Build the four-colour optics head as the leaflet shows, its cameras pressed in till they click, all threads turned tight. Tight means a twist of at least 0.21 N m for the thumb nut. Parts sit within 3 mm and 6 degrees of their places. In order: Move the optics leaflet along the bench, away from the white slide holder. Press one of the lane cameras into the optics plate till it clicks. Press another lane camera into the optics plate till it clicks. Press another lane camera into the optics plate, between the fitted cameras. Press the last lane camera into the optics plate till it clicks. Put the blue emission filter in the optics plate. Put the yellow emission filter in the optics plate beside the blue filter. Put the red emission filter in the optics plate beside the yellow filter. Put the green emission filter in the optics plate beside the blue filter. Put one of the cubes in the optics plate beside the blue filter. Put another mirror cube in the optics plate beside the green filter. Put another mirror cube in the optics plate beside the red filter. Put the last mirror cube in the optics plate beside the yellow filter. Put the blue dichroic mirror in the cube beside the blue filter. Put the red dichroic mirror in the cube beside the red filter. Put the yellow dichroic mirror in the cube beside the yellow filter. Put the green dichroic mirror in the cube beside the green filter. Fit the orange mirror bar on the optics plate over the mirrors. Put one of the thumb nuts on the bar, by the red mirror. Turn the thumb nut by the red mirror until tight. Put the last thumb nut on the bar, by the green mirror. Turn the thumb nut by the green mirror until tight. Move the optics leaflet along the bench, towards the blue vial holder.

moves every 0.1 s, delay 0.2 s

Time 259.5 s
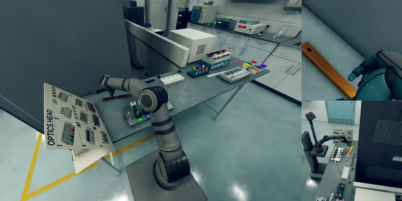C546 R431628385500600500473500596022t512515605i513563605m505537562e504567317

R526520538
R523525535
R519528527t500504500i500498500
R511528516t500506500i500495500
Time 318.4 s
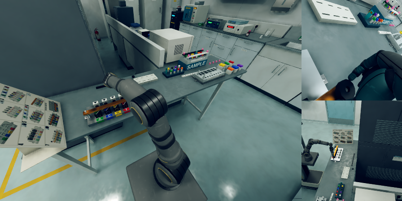C546 R465621377499600501549500587024t513514604i513564605m505536562e506553293

R501499500501443500500
R501499501501447500500
R501499503501449500500
R501498503501450500500e515502514
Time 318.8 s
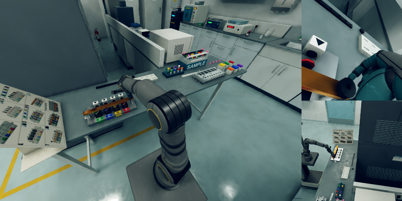C546 R465621376500600500478500598024t513514604i513564605m505537562e515550288

R501499503500447500500
R500498503500442501500
R499498502500436502500
R498497502500431502500
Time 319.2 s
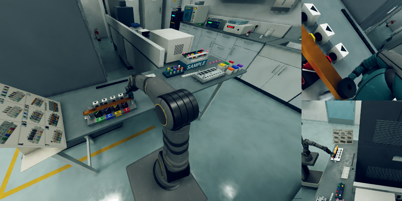C546 R466621376502600501422501563024t513514604i513564605m505537562e519551294

R499498501500428501500t500504500i500495500
R500498501499427501500
R502500501499440501500t500504500i500495500
R503500501499462501500t500504500i500495500
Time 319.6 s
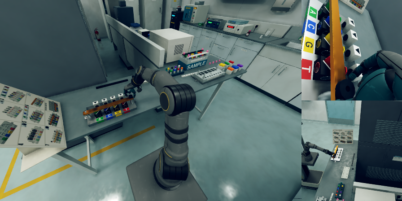C546 R465620376500600503401501488020t513516604i513561605m505537562e522559311

R502500501499495500500t500499500i500495500
R501499500499529500500t500499500i500499500
R501499500499554501500t500506499i501492498m500500499
R501500500499567501500t501514497i502485495m500500497
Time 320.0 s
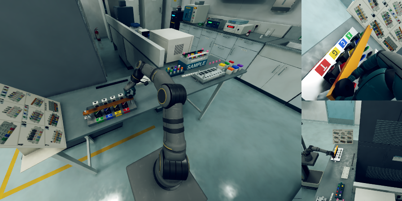C546 R465621376499600502407500462017t513518604i513559606m505537562e521563316

R501500500499571502500t502522494i503479492
R502500500500572501500t503523493i504477491m500500497
R502499500500568501500t504524492i504477491m500500497
R502499500500561501500
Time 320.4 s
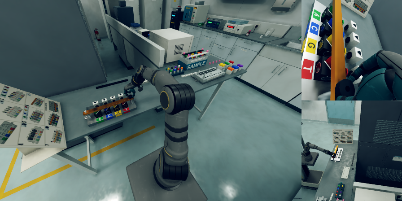C546 R465621376500600501406500534012t511521604i513555604m505537560e520553299

R500499499500555502500t507521493i495477490m500500497e486494474
R498499498501552502500t511519494i490478490
R498498499501551501500t514518494i490477489m500500497
R499498500501552501500t516519493
